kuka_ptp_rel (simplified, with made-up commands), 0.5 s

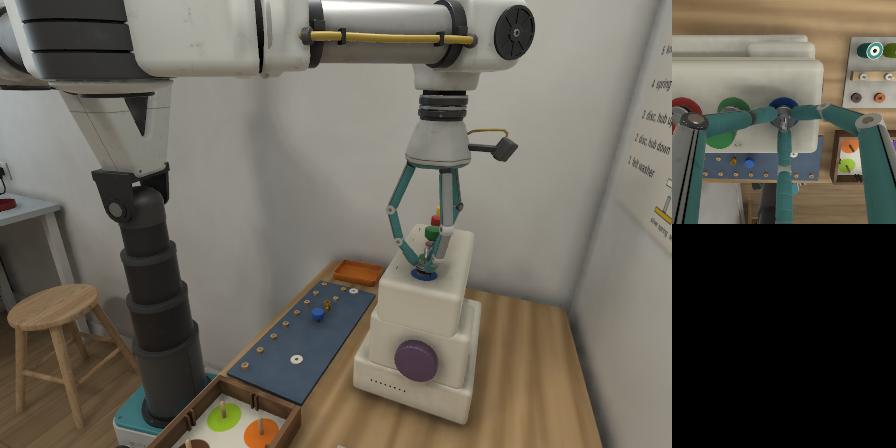R joints 90 34 -88 67 -92 91 -16, 644 -176 257, 0 0 -100, -66 -75 0, 18, tips 0 -15 200, 14 8 199, -13 8 199. Torso joints 420. Base. Camera 615 -671 500, -20 91 -36, 98 22 1

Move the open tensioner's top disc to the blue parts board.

PTP_REL {A1 -0.03, A2 0.12, A3 -0.01, A4 0.36, A5 -0.02, A6 -0.03, A7 0.23}
GRIP(8.1)
SET_thumb({thumb_x 0.0, thumb_y 5.7, thumb_z -0.2})
SET_index({index_x -5.0, index_y -2.1, index_z 0.0})
SET_middle({middle_x 4.4, middle_y -3.0, middle_z -0.2})
